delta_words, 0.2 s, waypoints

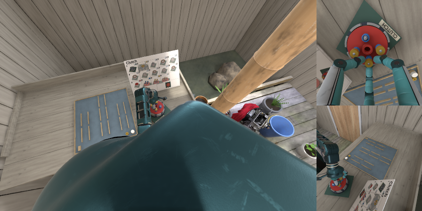R -46 790 410, 0 100 -1, -64 -1 -77, 25, tips 0 -21 152, 18 11 152, -18 10 152. Base. Head -53 63. Camera 885, 0 89 46, 100 0 0

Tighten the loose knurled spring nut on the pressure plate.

R ccw 25 open 1t500500500i500500500m501499500 B500500500 E501500
